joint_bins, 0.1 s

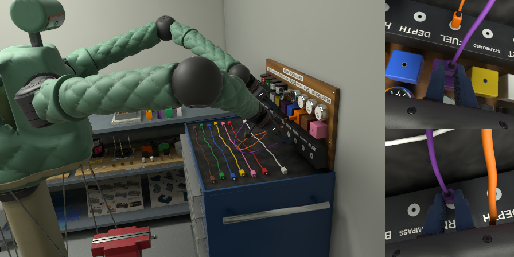R joints 104 45 -124 104 -136 54 -89, 913 -283 58, 68 -11 -72, 16 99 0, 14. L joints 108 10 -118 88 60 -53 87, 936 -148 156, 69 -12 -72, 16 99 0, 14. Torso joints 760. Camera 293 -1282 587, 22 90 -37, 96 -28 -10

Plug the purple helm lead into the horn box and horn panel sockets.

128 127 128 126 129 127 127 0 127 128 128 126 129 128 126 0 128
